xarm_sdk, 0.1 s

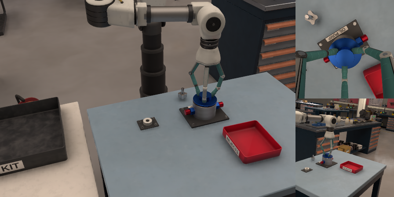R 589 -24 86, 0 0 -100, 90 44 0, 37, tips 0 -24 198, 22 12 198, -22 12 198. Camera 1407 -541 730, -78 28 -56, 36 93 -4
arm.set_servo_cartesian([589.0, -23.9, 86.2, 179.8, 0.0, 116.0])
arm.set_gripper_position(181)
arm.move_thumb(0.0, -24.4, 197.9)
arm.move_index(22.3, 12.2, 198.5)
arm.move_middle(-22.0, 12.5, 198.2)

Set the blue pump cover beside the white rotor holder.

arm.set_servo_cartesian([588.9, -23.1, 87.0, 179.8, -0.1, 152.2])
arm.set_gripper_position(107)
arm.move_thumb(0.0, -6.9, 193.0)
arm.move_index(-2.1, -2.5, 189.3)
arm.move_middle(2.0, 1.5, 190.2)
